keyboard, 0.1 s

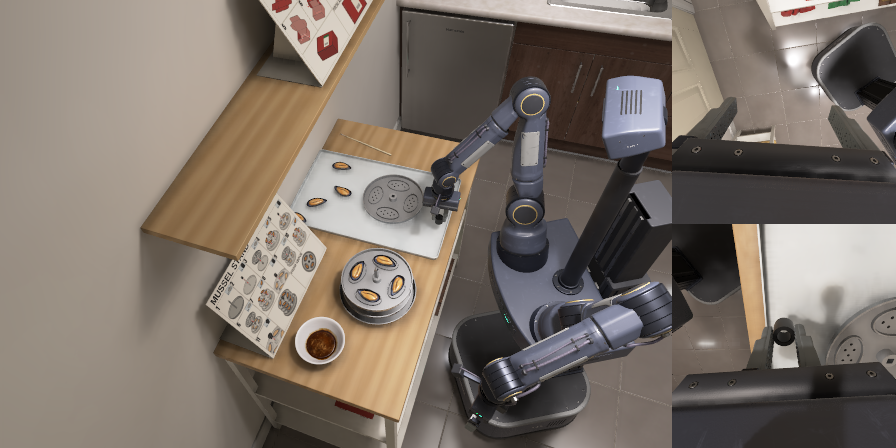R 208 1425 1032, -1 100 0, -96 -1 28, 24. L 228 1322 381, -7 100 5, 57 0 82, 110. Base. Camera 1503, -8 81 58, 100 10 0

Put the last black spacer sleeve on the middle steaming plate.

R> a13 r9 s14 e3 x24
